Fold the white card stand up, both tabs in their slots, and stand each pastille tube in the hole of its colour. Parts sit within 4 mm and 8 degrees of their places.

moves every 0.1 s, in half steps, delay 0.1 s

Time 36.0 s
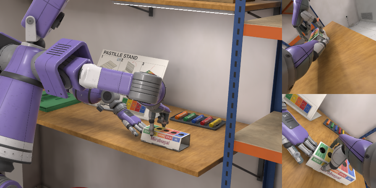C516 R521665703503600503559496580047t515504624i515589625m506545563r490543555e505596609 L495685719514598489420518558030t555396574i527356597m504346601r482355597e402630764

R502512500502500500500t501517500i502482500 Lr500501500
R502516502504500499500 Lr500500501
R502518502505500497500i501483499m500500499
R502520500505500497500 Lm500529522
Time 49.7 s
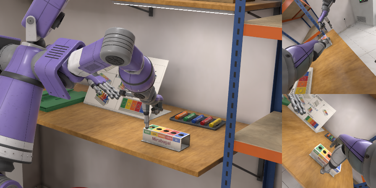C516 R513647685509597523536475590061t515495625i515598625m506544574r490540566e483562595 L455648743512599492420514558029t556396574i526357597m505347603r482355597e362609785

Lt500575543i491528521m501600487r506589505
Lt457589539i493526516m502579457r507588465
Lt446570521i497519510m503535457r505554451
Lt457541503i499510504r502515467
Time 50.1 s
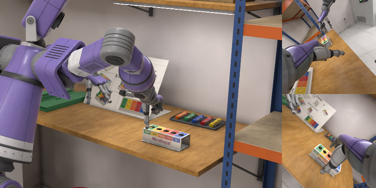C516 R513647685509597523536475590061t515495625i515598625m506544574r490540566e483562595 L455648742512599492420514558038t561470620i516385620m505450598r488445603e362609785

Lt478518497m500502493
Lt490507498m500500495r500500494
Lr500500495 B500499498
B501495492
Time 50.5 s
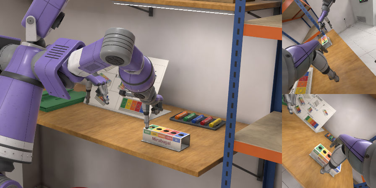C516 R513647685509597523536475590061t515495625i515598625m506544574r490540566e483562595 L455648743512599492420514558069t517511623i516398625m506457576r490460569e362609785

Lr500500499 B503489482
B504482472
R504502499500498500500 B505476463
B506471456
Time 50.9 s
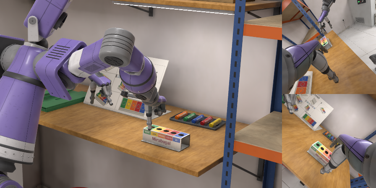C516 R517647678510597522540476588061t515495625i515598625m506544574r490540566e484562589 L462648738511599491423515562070t515512623i516398625m506456574r490460566e371609784

B507468450
B507465445
B507463442
B508461440
